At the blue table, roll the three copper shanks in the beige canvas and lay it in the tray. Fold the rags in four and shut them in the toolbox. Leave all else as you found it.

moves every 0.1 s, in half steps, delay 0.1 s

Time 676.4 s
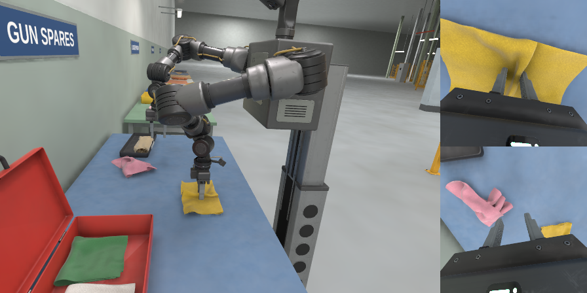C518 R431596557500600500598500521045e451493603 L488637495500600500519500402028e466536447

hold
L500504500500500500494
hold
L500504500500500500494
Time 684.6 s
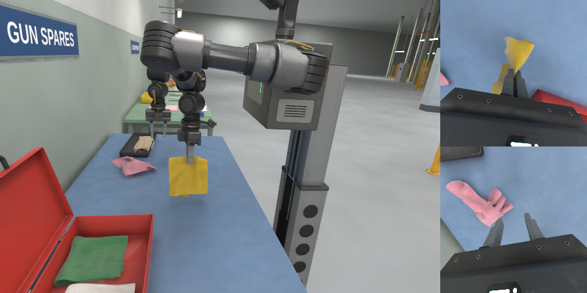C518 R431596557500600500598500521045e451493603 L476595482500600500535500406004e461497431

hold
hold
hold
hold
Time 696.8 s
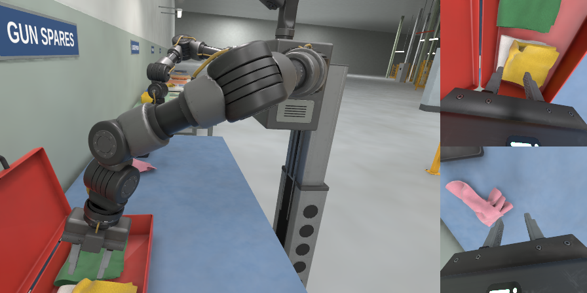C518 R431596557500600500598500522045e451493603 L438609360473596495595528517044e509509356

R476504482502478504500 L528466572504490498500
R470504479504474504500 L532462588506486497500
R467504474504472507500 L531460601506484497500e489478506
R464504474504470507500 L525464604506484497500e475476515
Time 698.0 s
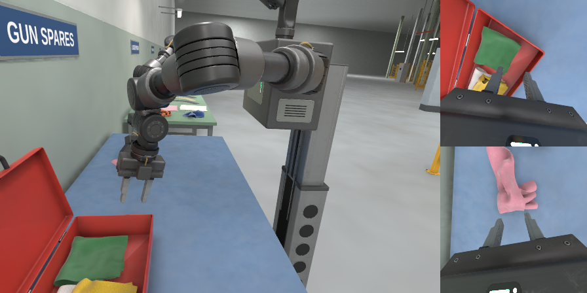C518 R411599542486599505568506573045e445497582 L446596416480598498585519549044e487503373

R458506468504464507500 L486496613507482496500e431494584
R457506467504464510500 L481498612507482496500
R458504468504466510500 L478500609507480496500
R458502466506466508500e497516472 L477502608507480496500
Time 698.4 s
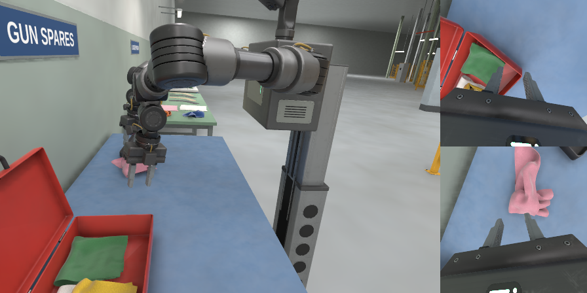C518 R403600535480598504548507587045e444499576 L443596438483598500579514560044e474503389

R460504467506466508500 L475508607507482496500
R460506467504466507497 L473510607508482497500
R458506468503466508500 L470514607508482497500
R458504466504466510500 L470516607508482497500
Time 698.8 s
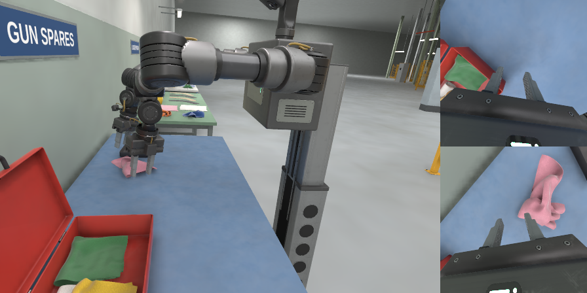C518 R393601528474596501524506597042e443502569 L437598462486599503570508571044e466506407

R460504467506464508500e499520469 L468520605507482496500
R461504466506464508500e499524472 L466520605506482497500
R460506467504466507500 L463522603506480497500
R461506468503466508500 L461524601507482498500e488522605
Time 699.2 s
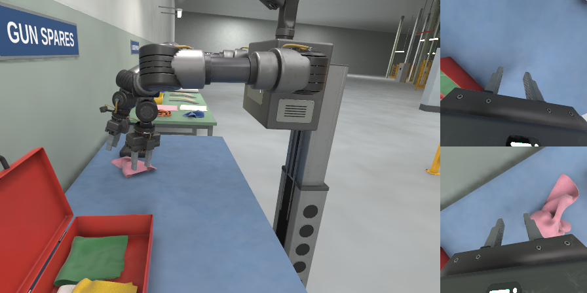C518 R386602521469595498500502600042e443506563 L430602482488599506560503580044e462512427

R467502474503472508500 L468522583507486498500
R477500481503480506500 L474516559504490498500
R490500487 L488508530
hold
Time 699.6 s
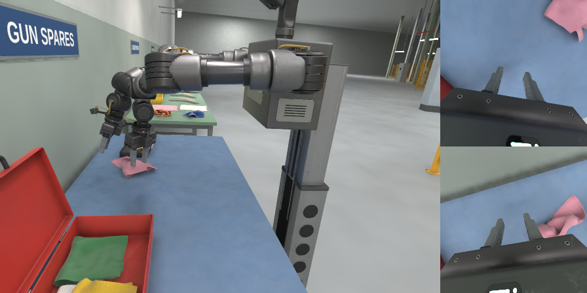C518 R380603517466594495485500599042e444507558 L425605495489599508554499584044e461515441

R501500499500500500500
hold
hold
B501500495
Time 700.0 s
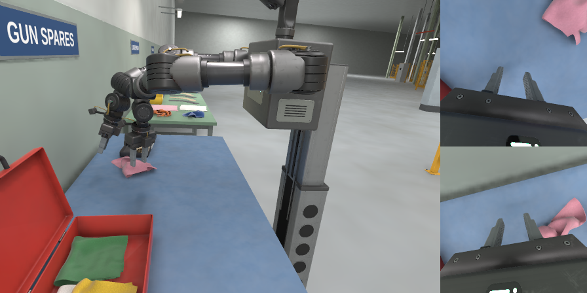C518 R380603517466594495485500599042e444508558 L425605495489599508554500584044e461515441

B505500482
R500500503 B510500464
L499502504 B514499447
R496504510 L496504507 B517499437
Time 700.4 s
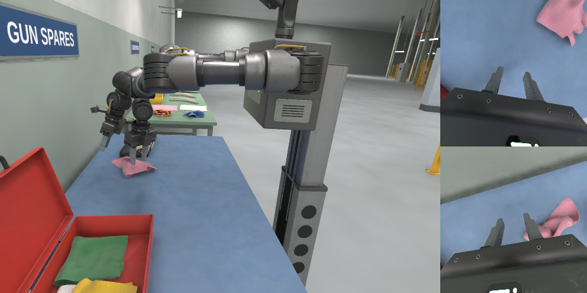C518 R380602528466594497492500600042e446507568 L423605504489599509559499580044e452515450

L499502507 B518499435
B516499442
B513499452
B508500469
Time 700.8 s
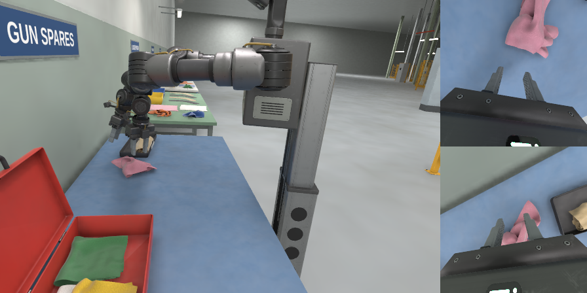C518 R379603565466594503511501599042e451507588 L417605532491599510574500567044e438515470

R503496494
R501498493 L500498494
hold
hold
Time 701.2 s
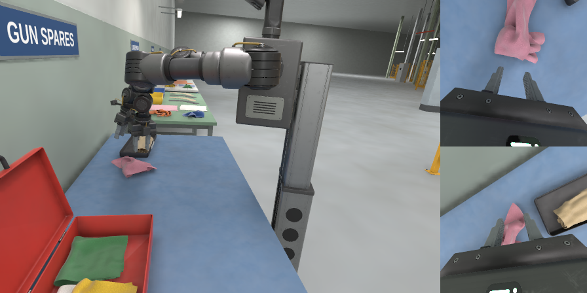C518 R380603568466594504513500599042e452507590 L417605534491599510575500566044e436515472

hold
hold
R500502500 L500502500
R501512499e500512500 L501512499e500512500
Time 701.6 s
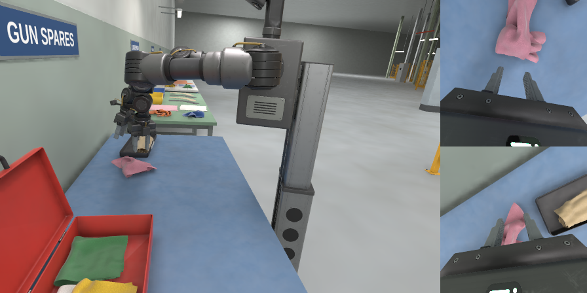C518 R380603568466594504513500599042e452508590 L417605534491599510575500566044e436515472

R501528499e500530500 L501530499e500530500
R500548500e500546500 L500548500e501546501
R499556501e499554499 L499556501e501552501
R499552501e499550499 L499550501e501550501
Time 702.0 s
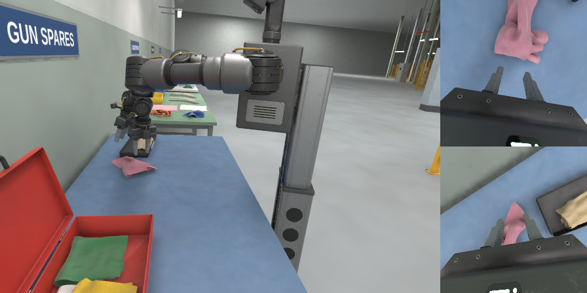C518 R380609568466594504513500599042e452515589 L417612534491599510575500566044e437522472

R500540500e500542500 L500542500e500542500
R501530499e500534503 L501532499e499534499
R501518499e500522503 Le498522496
L500506500
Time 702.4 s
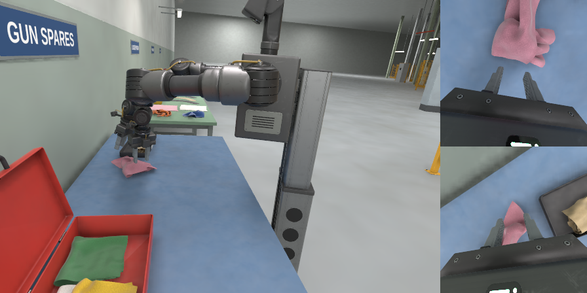C518 R380618568466594504513500599042e452523590 L417620534491599510575500566044e436530472

L499498501
hold
hold
hold
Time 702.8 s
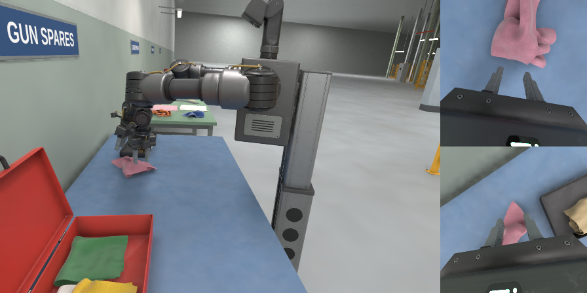C518 R380618568466594504513500599042e452522590 L417620534491599510575500566044e437530472

R499502499 L503500497499506504500
R499506499 L504500496499512510500
R499510499 L506500494499522516500
R497512500 L505500491499526518497
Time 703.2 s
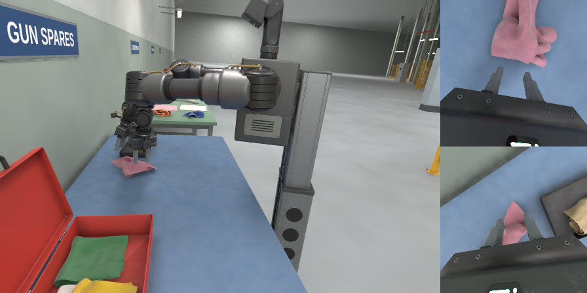C518 R380619568466594504513500599042e452523589 L418620534487599511580504560044e436529471

R496512499 L508500491499528521500
R496514499 L508502491499528521500
R497514497 L507502493499530521500
R497514500 L506502494498530520500
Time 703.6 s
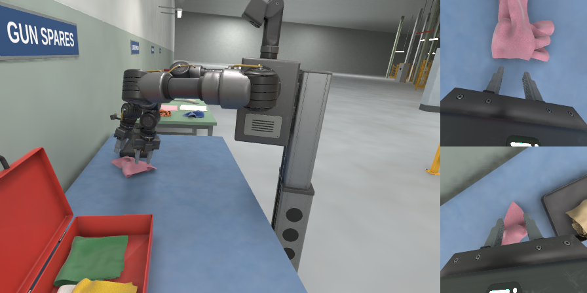C518 R379621568466594504513500599042e452526587 L419620532475596514589517543041e435528467

R497512500 L507502496498530520500
R497512500 L507504496499530521496
R497512500 L504504496499528521500e497492492
R499514499 L504504496499528521500
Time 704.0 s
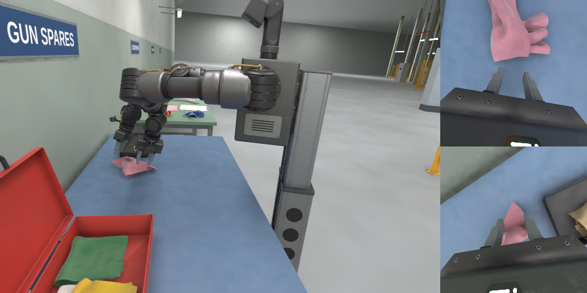C518 R379624568466594504513500599042e452528586 L420621531465592519592530525037e434527465

R499514499 L504502498499530521500
R499512501 L504504498499530521500
R497512500 L504504501499530521500
R499514499 L504506501498528520497
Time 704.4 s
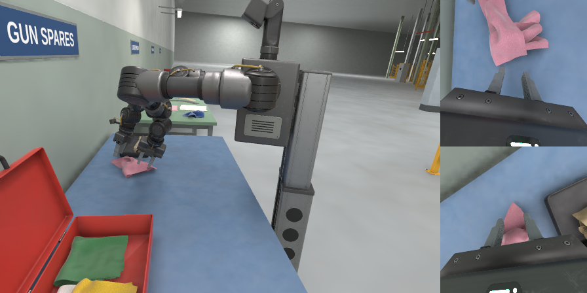C518 R378626568466594504513500599042e452531585 L421622531458587525590542509037e434527463

R499514499 L503506503498528520500
R500514500 L502506504499528521495
R499512501 L502508504499530521500e497502489
R500512500 L502508504499530521500e500504489
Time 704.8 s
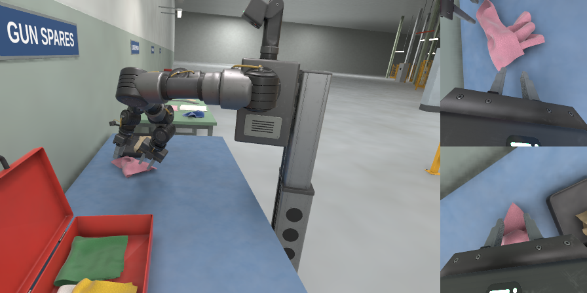C518 R378629567466594504513500599042e452533584 L421623532451580534583555489032e434528462

R500512500 L503510503499530521500e500514480
R500514500 L504512504499530521500e499532466
R500514500 L504516504499530521500e499540460
R500514500 L502516504499528521497e501540462
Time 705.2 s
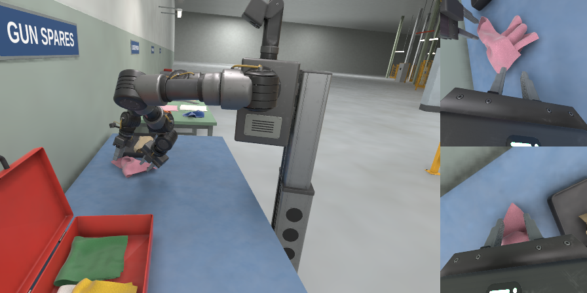C518 R378631568466594504513500599042e452535583 L422625533448574542572565475032e433533456

R499512499 L503518506499528521500e501536465
R500512500e503520494 L504518504499530521495e501536467
R500512500 L504518504499530521500e504532470
R501514501500502500500 L503518503499530521500e505534474
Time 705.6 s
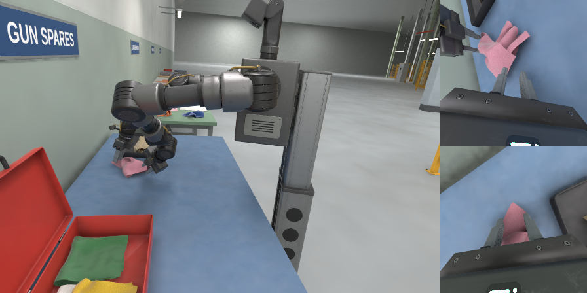C518 R378634567466594504513500599042e453539582 L422628533447567552556574462027e434540450

R499510501 L502514504499524518500e505530483
R500508500 L500510503499518513500e504520487
Le503512491
L501502501
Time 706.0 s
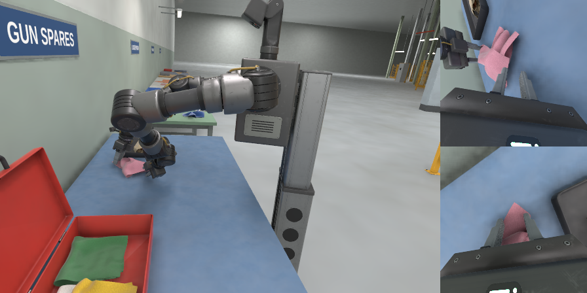C518 R378636567466594505514500599042e453540581 L422631534448562559541578453027e435544447

hold
hold
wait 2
R499502501
R499504501
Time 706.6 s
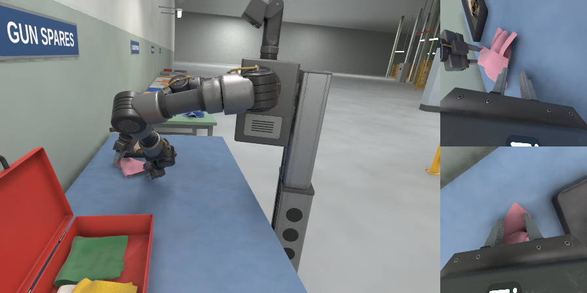C518 R378636568466594505514500599042e453540581 L422631534448562559541578453027e435544447

R499506499
R499506499
hold
R500506500500500500490
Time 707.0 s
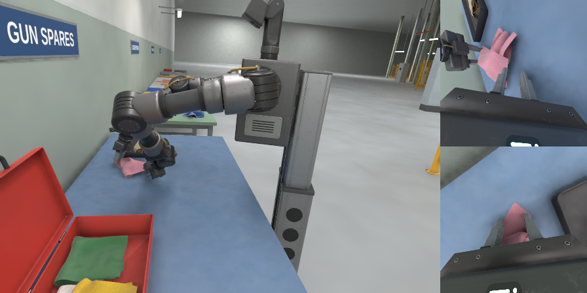C518 R377636568466594505514500599042e453541580 L423631534448562559541579453027e435544447

R500506500500500500490
R500506500500500500490
R501506499499498499504
R500506497499498499497
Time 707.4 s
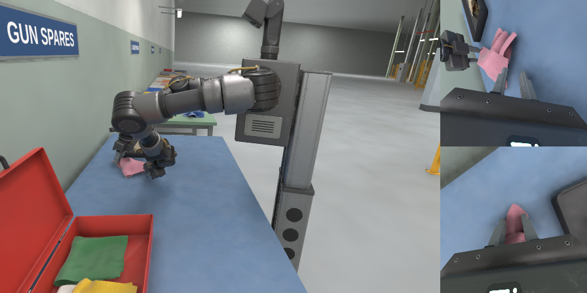C518 R377636568466594505514500599036e453541580 L423631534448562559541578453027e435544447

hold
R500506500
hold
R501506499500500500492
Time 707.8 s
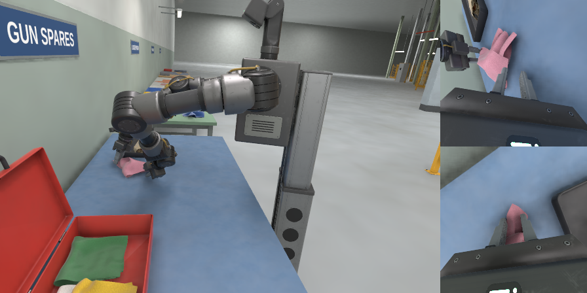C518 R377636568466594505513500599029e453541580 L423631534448562559541578453027e435544447

hold
hold
hold
R501506499499500499495
hold
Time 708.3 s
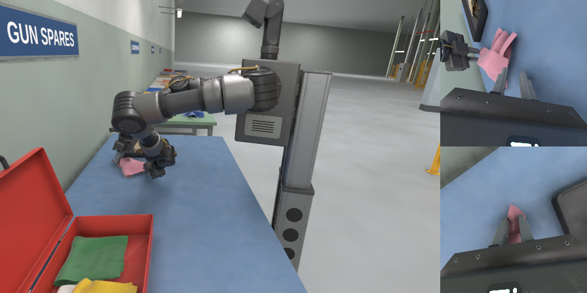C518 R377636568466594505514500599017e453541580 L423631534448562559541578453027e435544447

hold
hold
R500508500500500500493
hold
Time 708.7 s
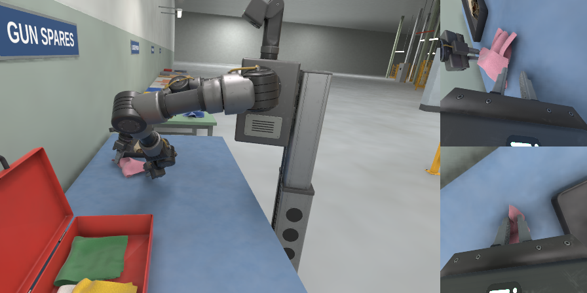C518 R377636568466594505514500599010e453541580 L423631534448562559541578453027e435544447

R501506499
hold
R500506497499500499497
hold
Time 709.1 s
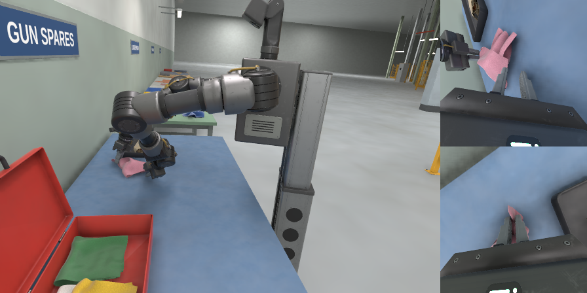C518 R377636568466594505514500599004e453541580 L422631534448562559541578453027e435544447

R500506497500500500504
hold
R501506499500498500495
hold
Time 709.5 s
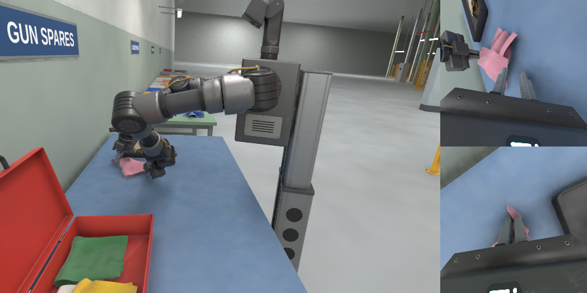C518 R377636568466594505514500599006e453541580 L423631534448562559541578453027e435544447

hold
hold
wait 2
L496500507
L493502513501500501500e503510500
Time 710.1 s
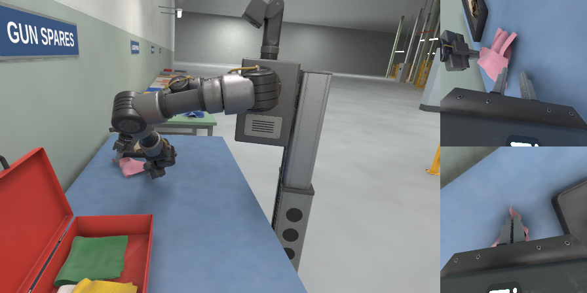C518 R377636568466594505514500599002e453541580 L422631535448562559541579454027e435544447

L489502520e506522500
L488504521e506520497
L485502524e506520503
L484502526e506518506
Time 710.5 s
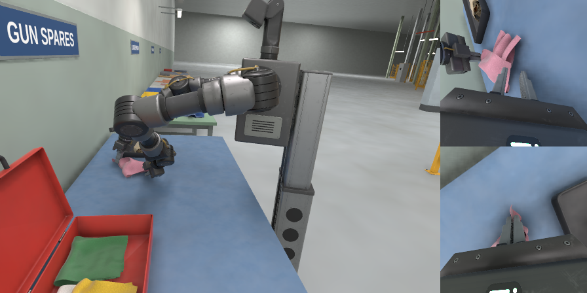C518 R377636568466594505514500599002e453541580 L420632539448561559540579454027e436548448

L485502527e506516506
L486504526e507520507
L489502520e504512510
L492502514
